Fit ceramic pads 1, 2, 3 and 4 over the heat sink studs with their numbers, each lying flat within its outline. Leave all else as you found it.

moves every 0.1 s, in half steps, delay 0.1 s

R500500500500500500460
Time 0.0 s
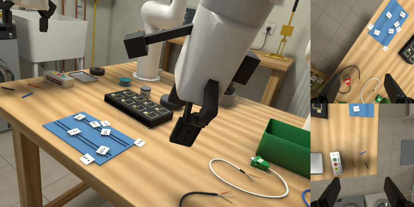C524 R413534418503598480441486421089e493439488 L515543326483597516500483599089e610445369

R512504484499508499460
R530512460497522494460
R550520437497532492460
R555524431497540492460 L500500500
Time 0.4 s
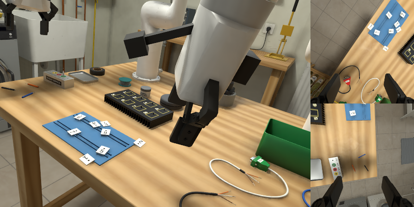C524 R418536411504597478432487428073e494439487 L515543326483597516500483599089e610445369

R557524430496542490460
R558526428494542492500
R558526428494540492500
R557524427493540493500
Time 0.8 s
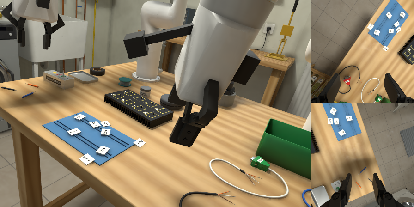C524 R429541398503597474414489450037e494440483 L515543326483597516500483599089e610445369

R557524430491540492500
R555528431490542493500
R558526428489542495500
R557528430490542496500
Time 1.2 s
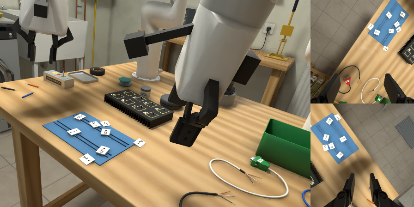C524 R438545386501595469404492473033e494440480 L515543326483597516500483599089e610445369

R557528432490540496500
R558526431490540496500
R557528432490540496500
R558528431489540497500
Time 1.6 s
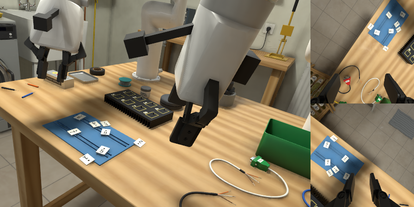C524 R449550373495593464400494500033e494441473 L515543326483597516500483599089e610445369

R557530432490540499500
R558530431489542500500
R558532431489542500500
R557534432489542500500
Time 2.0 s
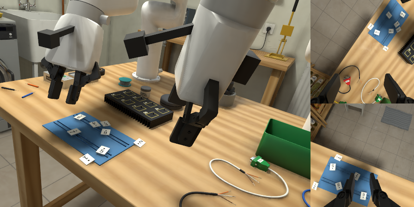C524 R462557358484591461405497531033e498446460 L515543326483597516500483599089e610445369

R558536431489542500500
R559536432489542503500
R554540438489538503500
R547544445490532504500
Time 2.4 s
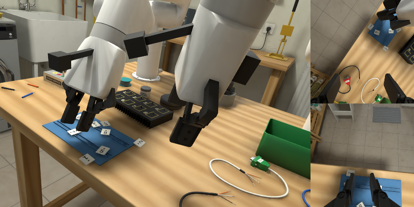C524 R473564345473588460416499555033e513454448 L515543326483597516500483599089e610445369

R529538464493524504500
hold
hold
hold
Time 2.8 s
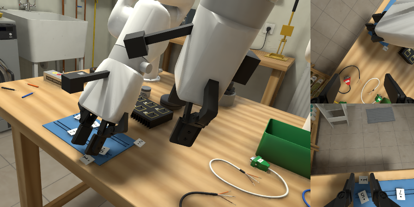C524 R477568341467586460423500563033e521460443 L515543326483597516500483599089e610445369

hold
R500500500
R499500499
R499500499
R497500500
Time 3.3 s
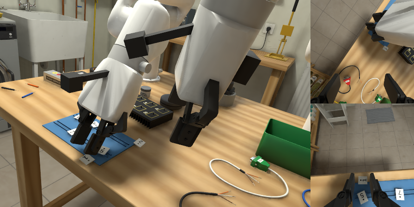C524 R477569341468586460422500563033e521460443 L515543326483597516500483599089e610445369

hold
hold
hold
R499514501
